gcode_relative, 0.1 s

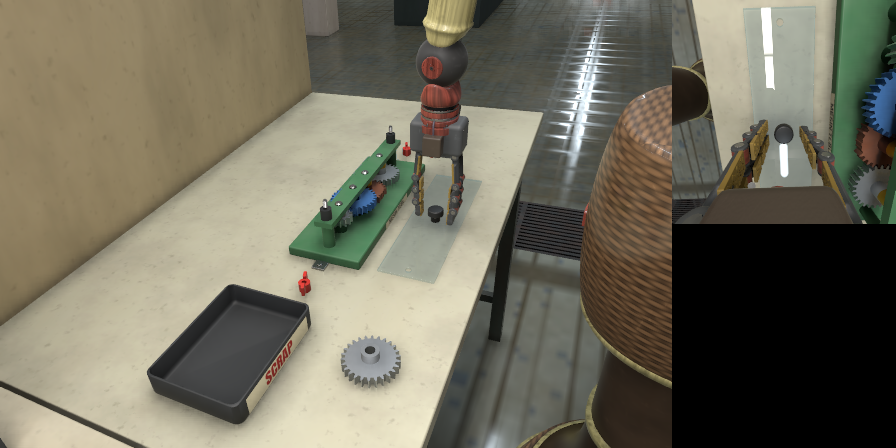R 459 30 33, 1 0 -100, 98 19 1, 50. Base. Camera 83 808 571, 52 -65 -55, -81 -58 -8

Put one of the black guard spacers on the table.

G91 G1 X0.7 Y0.0 Z5.3
